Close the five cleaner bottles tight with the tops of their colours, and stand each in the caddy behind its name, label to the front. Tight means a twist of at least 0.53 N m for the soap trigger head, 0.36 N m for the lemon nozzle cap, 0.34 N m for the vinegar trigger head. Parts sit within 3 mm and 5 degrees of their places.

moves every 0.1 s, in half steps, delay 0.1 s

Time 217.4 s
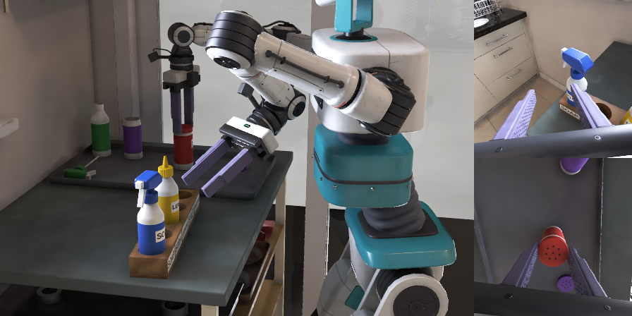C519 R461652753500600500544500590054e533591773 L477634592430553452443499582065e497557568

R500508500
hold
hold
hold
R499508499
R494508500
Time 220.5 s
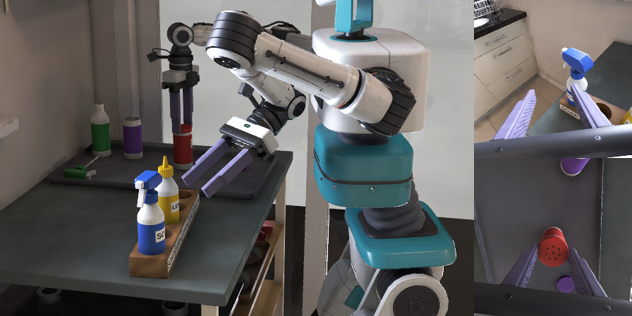C519 R460652754500600500545500589054e532592773 L477634592430553452443499582065e497557568

R501510501500496500500
R503508503501492499500
R503508503
R503510500500504500500
R503510500500508500500
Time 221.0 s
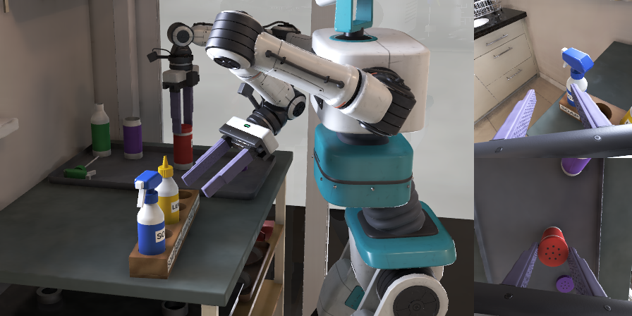C519 R460652754500600500544500590054e533592773 L477634592430553452443499582065e497557568

hold
R500508500500498497500
R500508497500492497500
R500510497500494500500
R500510500500502500500
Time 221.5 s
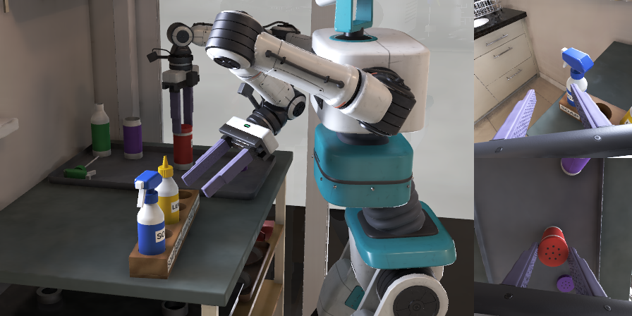C519 R460652754500600500543500590054e532592773 L477634592430553452443499582065e497557568

R499508499500506500500
R497508500500506500500
R499508501500500500500
R499510501499494499500
R499508501499492499500
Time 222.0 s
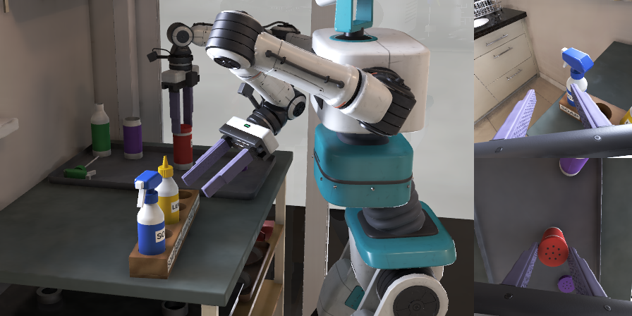C519 R460652754500600500544500590054e532592773 L477634592430553452443499582065e497557568

R500508503500498500500
R501510504500506500500
R503510503500508500500
R503508503500502500500
R503508503501496499500
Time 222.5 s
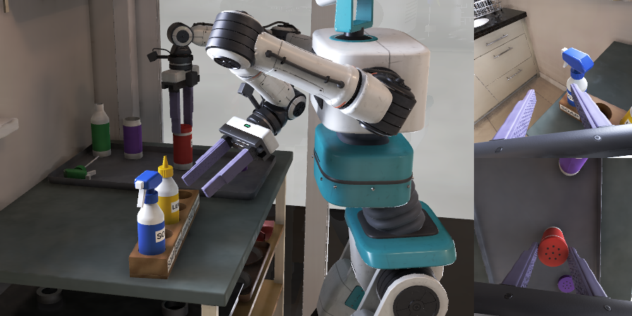C519 R460652754500600499545501589054e533592773 L477634592430553452443499582065e497557568

R503510503501492499500
R503510503500496500500
R506508503500504500500
R506508500501508499500
R503510500
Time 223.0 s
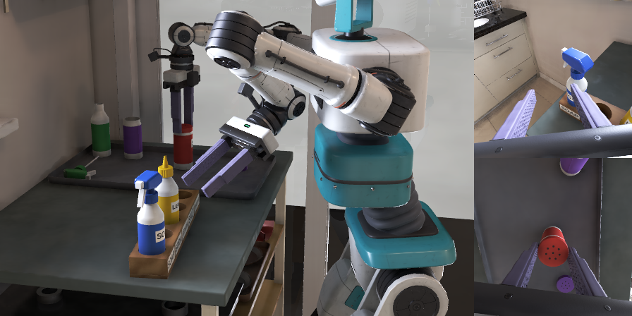C519 R460652754499600500546500589054e533592773 L477634592430553452443499582065e497557568

R501510499500496497500
R503510497499492499500
R503508497
R501508499500502497500
R500510497500508497500
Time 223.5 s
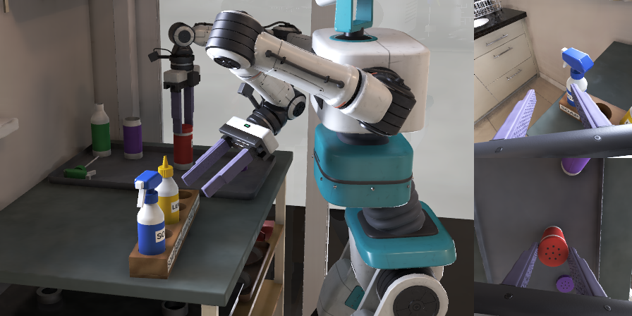C519 R460652754500600500544500590054e533592773 L477634592430553452443499582065e497557568

R499508496
R500508497500498500500
R499510499500492500500
R499508499
R499508499
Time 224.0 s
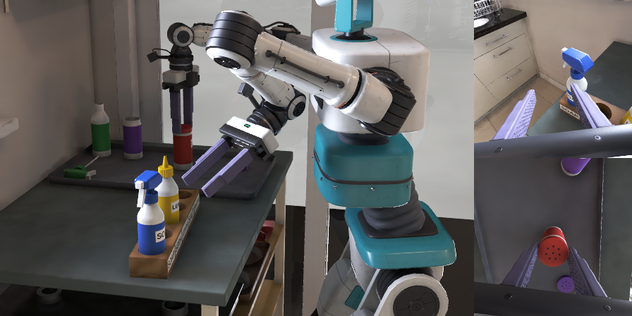C519 R460652753500600501543500590054e532592773 L477634592430553452443499582065e497557568

hold
hold
R499516499
R500522500499502499500
R501528499499504499500
R500532497
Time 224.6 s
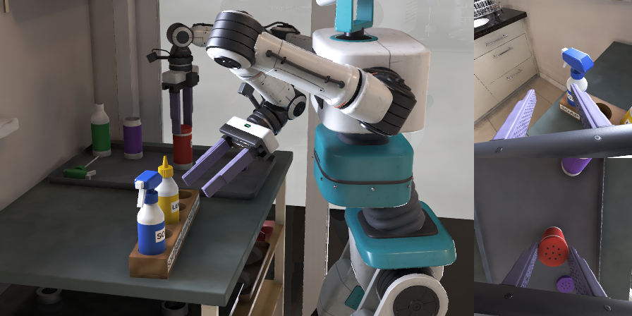C519 R460652753500600500544500590054e532592773 L477634592430553452443499582065e497557568

hold
hold
R501522499
R501512499
R501510499
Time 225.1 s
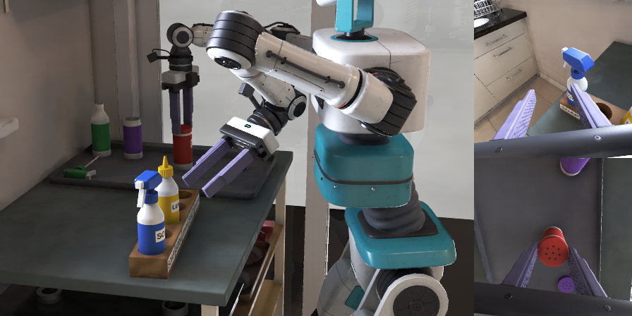C519 R460652753500600501545499589054e532592773 L477634592430553452443499582065e497558568

hold
hold
hold
R499492496
R496470487
R485446457499502501500
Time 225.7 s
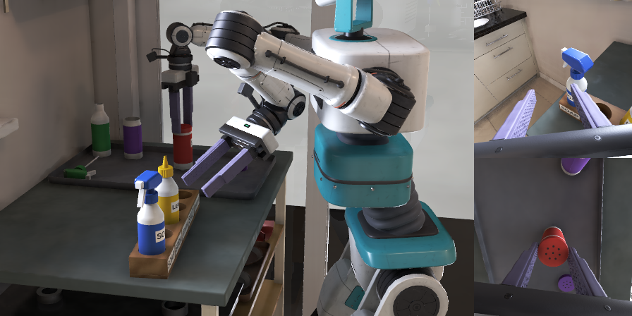C519 R459649752500600500545500590054e531592772 L477634592430553452443499582065e497557568

R476434424500504500500
R473432403501506499500
R475436393500508500500e437474458
R481438387499510501500e438472453
R488442383499512499500e447456451
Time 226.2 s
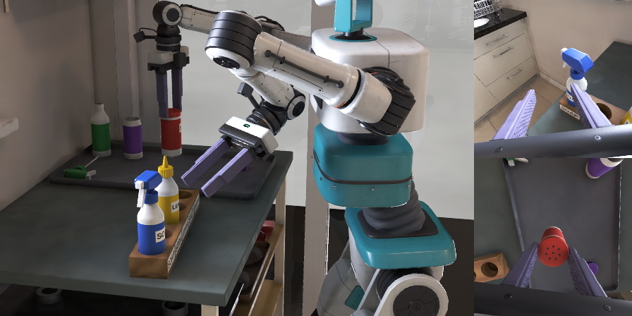C519 R453631726500600500551500586054e515586762 L477634592430553452443499582065e497557568

R494446384499514499500e451440447
R498446382499516501500e456440443
R501450380499516501500e458444436
R504452380500516500500e462444429
R502452381499518499500e468438421
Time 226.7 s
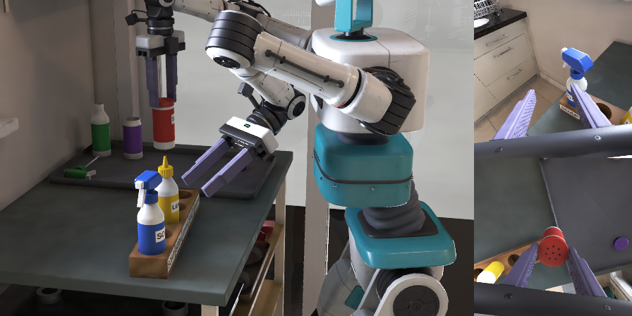C519 R452616693500600501563499578054e502570745 L477634592430553452443499582065e497557568

R502450381497518500500
R502450381499518501500
R504452380499516501500
R504452380499516501500
R502452378499518501500e494464386
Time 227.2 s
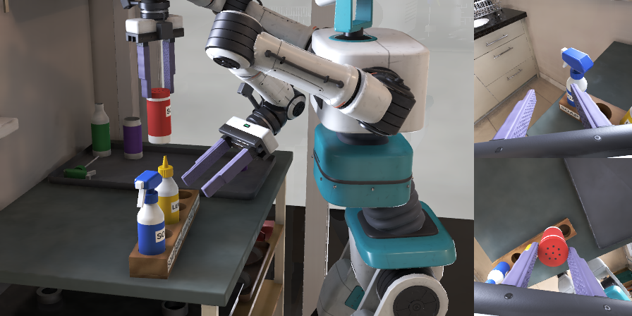C519 R453603659501600500575499566054e495558717 L477634592430553452443499582065e497557568

R502452378499518501500e504464377
R504458380500516503500e513476372
R504486380499516501500e517494371
R502522384499516501500
R500566411500514503500
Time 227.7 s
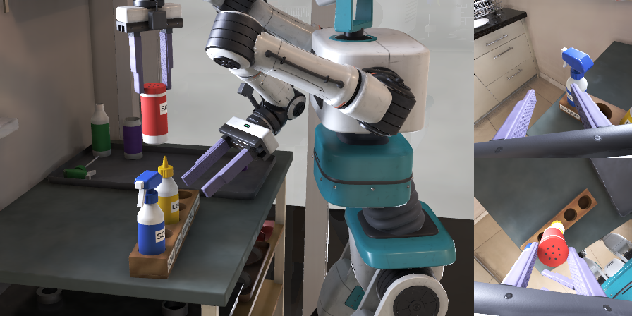C519 R454597626501600500585499552054e498555681 L477634592430553452443499582065e497557568

R498604439500510503500
R499624463499506501500
R500626476499504499500e475552512
R499616482
R501602486500502500500
